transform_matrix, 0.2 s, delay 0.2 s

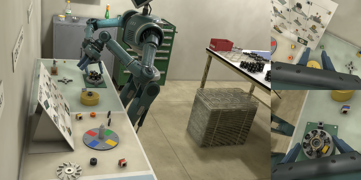R 343 43 916, -23 56 -79, 92 38 0, 100. L 480 370 1093, 61 15 -78, 24 -97 1, 36. Base. Camera 643 1778 1649, -30 -85 -42, -95 27 14
right matrix: -0.304 0.924 -0.233 0.343 0.734 0.383 0.561 0.043 0.608 0.000 -0.794 0.916; gripper: 0.100
left matrix: 0.758 0.242 0.606 0.480 0.194 -0.970 0.146 0.370 0.623 0.007 -0.782 1.093; gripper: 0.036
base: 0.000 0.000 0.000

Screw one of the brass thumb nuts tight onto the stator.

right matrix: -0.303 0.924 -0.234 0.345 0.735 0.383 0.560 0.037 0.607 -0.002 -0.795 0.936
left matrix: 0.757 0.243 0.606 0.480 0.194 -0.970 0.146 0.371 0.623 0.007 -0.782 1.093
